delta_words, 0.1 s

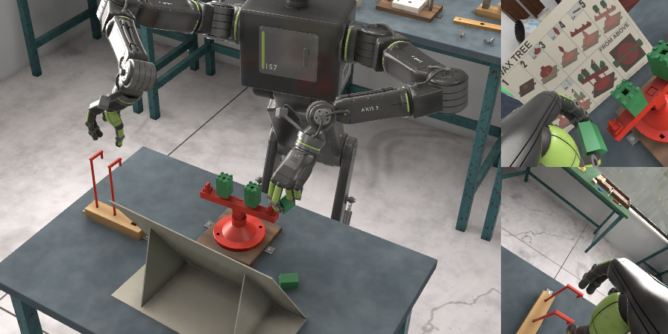R -354 1064 1496, -1 100 -4, -85 1 53, 50, tips 15 14 124, 24 79 125, 7 79 125, -10 41 66, -21 39 59. L 74 1155 1361, 1 100 0, 66 -1 75, 37, tips 15 -19 124, 24 -70 125, 7 -70 125, -10 -42 56, -22 -42 51. Base. Camera 1327, 0 61 79, 100 1 0

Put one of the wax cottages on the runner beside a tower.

R left 1 up 1 tipaway 0 open 1t500500500i500501500m500501500l500500500 L left 31 up 18 away 12 ccw 11 close 15t501481496i499509498m500510497r500501500l501501501 B500500500
